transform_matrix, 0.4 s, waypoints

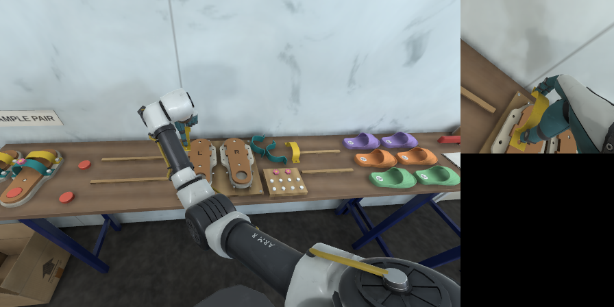R 682 -196 112, 2 -6 -100, 93 -36 5, 79, tips 15 -2 125, 23 92 126, 6 92 125, -10 43 56, -22 42 51. Base. Head -30 40. Camera 114 -44 583, 60 -38 -71, -49 -87 5
matrix: 0.361 0.932 0.025 0.682 0.931 -0.359 -0.062 -0.196 -0.049 0.046 -0.998 0.112; gripper: 0.079; thumb: 0.015 -0.002 0.125; index: 0.023 0.092 0.126; middle: 0.006 0.092 0.125; ring: -0.010 0.043 0.056; little: -0.022 0.042 0.051
base: 0.000 0.000 0.000
head: -0.518 0.698

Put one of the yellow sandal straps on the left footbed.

matrix: 0.075 0.996 0.047 0.677 0.995 -0.071 -0.076 -0.205 -0.073 0.052 -0.996 0.107; gripper: 0.065; thumb: 0.015 0.011 0.127; index: 0.023 0.086 0.127; middle: 0.006 0.086 0.125; little: -0.021 0.041 0.052
base: 0.000 0.000 -0.001
head: -0.515 0.699
